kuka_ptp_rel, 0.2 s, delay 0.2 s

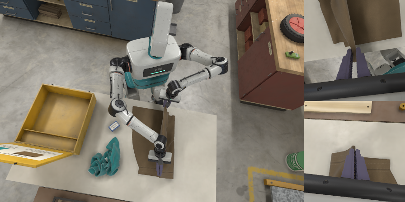R joints 102 18 -112 61 -102 59 -99, 732 -177 126, 56 -10 -82, -46 -87 -20, 3. L joints 123 14 -101 107 121 -80 57, 343 4 195, 0 0 -100, -49 -87 0, 11. Torso joints 308. Base. Camera 736 -368 1330, -36 23 -90, 33 94 11

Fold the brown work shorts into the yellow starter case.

R: PTP_REL {A1 -0.92, A2 -3.37, A3 0.87, A4 -3.83, A5 0.91, A6 -0.05, A7 -2.40}
R: GRIP(0.8)
L: PTP_REL {A1 0.13, A2 1.56, A3 -0.43, A4 0.88, A5 0.23, A6 -0.25, A7 1.08}
L: GRIP(5.4)
SET_base({forward 0.0, left 0.0, turn_left -1.63})
